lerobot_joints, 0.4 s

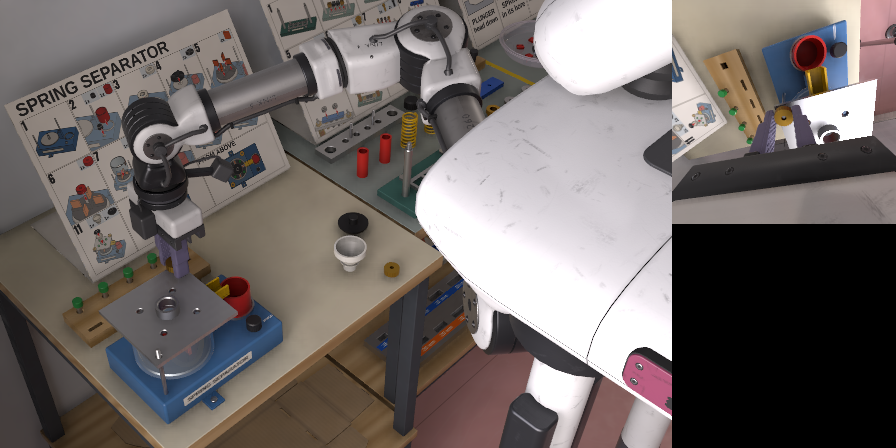R joints 38 106 -96 107 -76 80 160, 706 129 138, 0 0 -100, -100 5 0, 24. Torso joints 639. Base. Camera -70 582 989, 53 -53 -67, -70 -71 0
{"j1.pos": 37.8, "j2.pos": 106.4, "j3.pos": -96.1, "j4.pos": 106.8, "j5.pos": -75.8, "j6.pos": 79.7, "j7.pos": 159.7, "grip.pos": 22, "t1.pos": 639.4, "forward.pos": 0.0, "left.pos": 0.0, "turn_left.pos": 0.0}

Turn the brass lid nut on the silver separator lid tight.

{"j1.pos": 37.9, "j2.pos": 103.8, "j3.pos": -94.1, "j4.pos": 106.7, "j5.pos": -77.8, "j6.pos": 82.2, "j7.pos": 121.4, "grip.pos": 35, "t1.pos": 639.4, "forward.pos": -0.1, "left.pos": 0.1, "turn_left.pos": 0.0}
